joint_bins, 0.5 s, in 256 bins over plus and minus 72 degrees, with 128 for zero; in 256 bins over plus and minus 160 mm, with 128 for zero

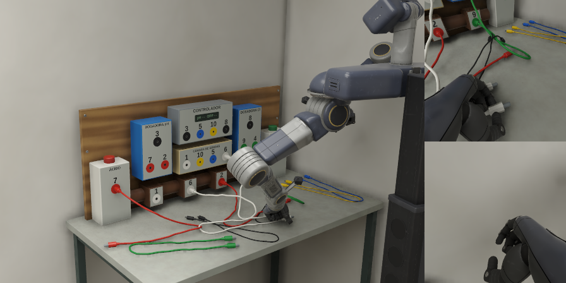R joints -4 111 -128 88 81 -115 161, 496 -146 298, 33 -44 -84, 14 -85 50, 13, tips 17 27 106, 17 67 107, 6 43 74, -10 40 66, -21 39 59. L joints 92 60 -144 103 -1 -11 90, 350 173 -3, 0 -51 -86, -100 0 0, 3, tips 18 -32 106, 19 -57 107, 6 -44 72, -10 -41 64, -21 -39 58. Torso joints 644. Base. Camera -1180 1073 769, 90 -35 -26, -36 -93 1

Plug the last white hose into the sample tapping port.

128 128 128 128 128 128 128 35 128 128 128 128 128 128 128 128 128 128 128 128 128 128 128 128 128 128 128 128 128 128 0 128 125 125 129 131 125 128 128 124 128 128 125 128 127 125 128 128 128 128
